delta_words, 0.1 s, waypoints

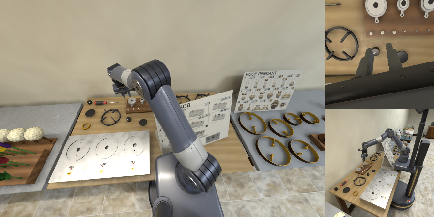R -250 563 523, -4 99 17, 95 -1 31, 27. Base. Camera 778, 0 81 59, 100 0 0

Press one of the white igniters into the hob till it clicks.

R left 34 down 82 away 11 tipaway 0 B501500500
